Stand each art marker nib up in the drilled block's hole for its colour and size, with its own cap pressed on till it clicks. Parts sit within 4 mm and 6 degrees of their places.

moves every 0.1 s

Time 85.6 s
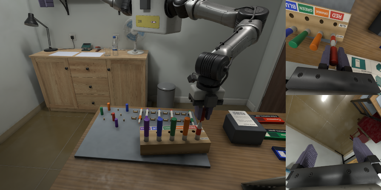C528 R366497503500600500570500429094e385463582 L550584363500600500600500504019e603512420

L499510500
L499515500
L500518499
L500517499
L500516501
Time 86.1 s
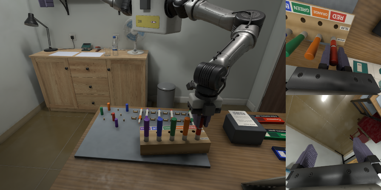C528 R366497503500600500570500429094e385463582 L550592363500600500600500504019e601516419

L500515503
L500514504e498502500
L500517506e497502499
L500518507
L500518508
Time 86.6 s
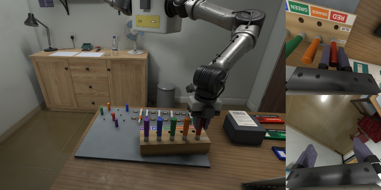C528 R366497503500600500570500429094e385463582 L550594363500600499600500505020e601516419

hold
hold
hold
L500507503
L500501501501500500510
L500500500501500500506
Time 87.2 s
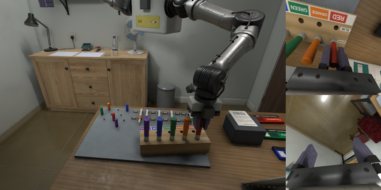C528 R366497503500600500570500429094e385463582 L550594363500600499600500505019e600516419

hold
hold
L499497500500500500505
L499486500
L500474501501500500500
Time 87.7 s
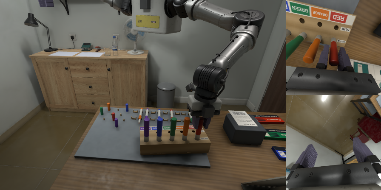C528 R366497503500600500570500429094e385463582 L549592363500600500600500505025e601515419

L499462505505501500500
L495457514510502500500
L489468529514503500500
L485485543516503500485
L483503549516503500500
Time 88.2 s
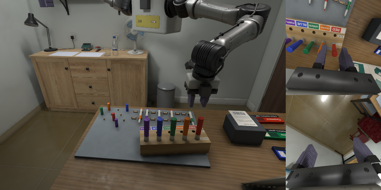C528 R366497503500600500570500429094e385463582 L546575374500598518600500501034e604509420

L483517548517503500500
L484528545517503499500
L484533541517503500500
L487537537517503500500
L489540533516503500500
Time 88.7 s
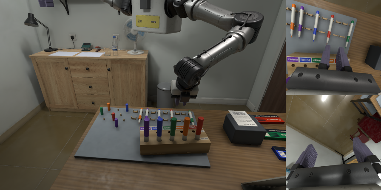C528 R366497503500600500570500429094e385463582 L538589397503588547600499495019e599518419

L490543528515503500500e478528498
L492543523515503500500
L495536515510502500500
L498528507504501500500
L500516502
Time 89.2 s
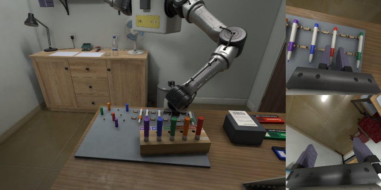C528 R366497504500600500570500429094e385463582 L534609408506576564600501491019e589532419

hold
hold
hold
L500506500500500499500
L500512500
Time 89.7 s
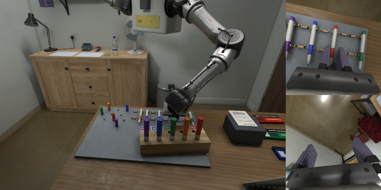C528 R366497503500600500570500429094e385463582 L534612408506576564600500490019e588533419

L500513500
L500510500
L500507499
L500505500500500500490
L500503500
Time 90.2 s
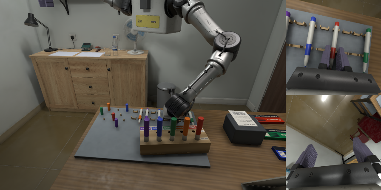C528 R366497503500600500570500429094e385463582 L534617408506576564600500490019e585536420

L500502500
hold
hold
hold
L500498500499500500500
L500489499497500500500
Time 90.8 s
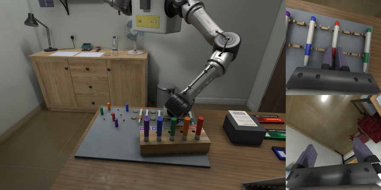C528 R366497503500600500570500429094e385463582 L534616408506577563600500490011e585536420

L501480497494500500500
L503478494488499500500
L504482491483499500500
L504484490481499501500
L504485488480499501500
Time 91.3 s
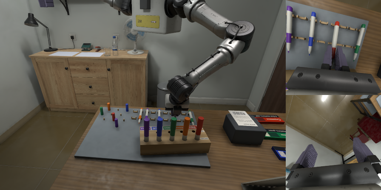C528 R366497503500600500570500429094e385463582 L536606404505591540600498492011e595526419

L505486487480498501500
L506486487481498501500
L506486487481499500500
L506486486481499500500
L506485486480498501500
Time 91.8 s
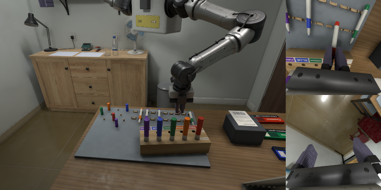C528 R366497503500600500570500429094e385463582 L539599396503600505600497496011e604516421

L506485486480498501500
L507486485480499500500
L507486485481499500500
L507486485481499500500
L507486485480499500500
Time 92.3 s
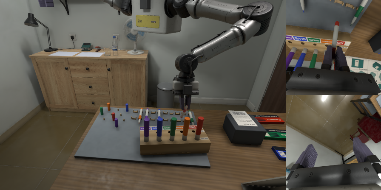C528 R366497503500600500570500429094e385463582 L542591388503595469600497499011e610509424

L507486485480499501500
L507486485480498501500
L508486484480498500500
L508488483481499500500
L509491482481499500500
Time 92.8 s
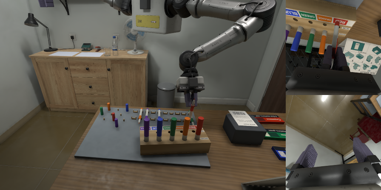C528 R366497503500600500570500429094e385463582 L546584380502578437600499503011e613506425

L509495483481499500500
L507505488485499500500
L505515493491499500500
L502512497496500500500
hold
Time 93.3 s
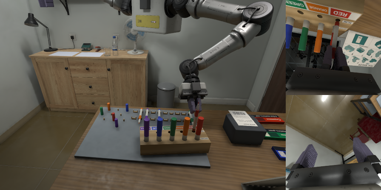C528 R366497504500600500570500429094e385463582 L549587375503564423600500504011e612510425

L500500500500500500500
L500501500
hold
L500502500
L501504500
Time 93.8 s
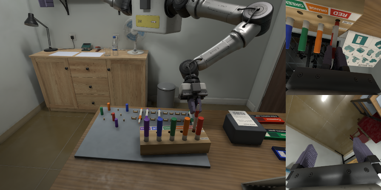C528 R366497503500600500570500429094e385463582 L549588375503564424600500504011e612510425

L501508501
L500513501
L499521500
L500526499
L500522501e492511497
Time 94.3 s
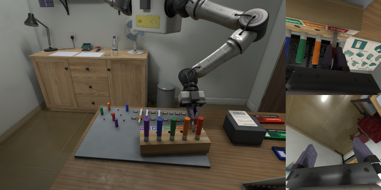C528 R366497503500600500570500429094e385463582 L549598375503565424600500504011e610515425

L500514501
hold
hold
hold
hold
L500500500501500500510
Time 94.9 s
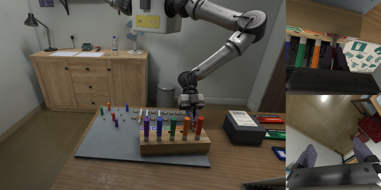C528 R366497503500600500570500429094e385463582 L549600375503565424600500504011e608517424

hold
hold
hold
L500499501
L499494510
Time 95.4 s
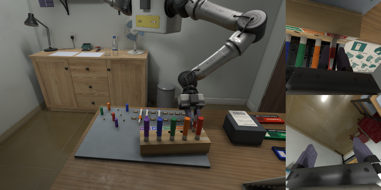C528 R366497503500600500570500429094e385463582 L549599376503565424600500504021e609517424

L496489522501499500500
L485488531505500500500
L472489534510500501500
L460494530513500501500
L454499525514500501500
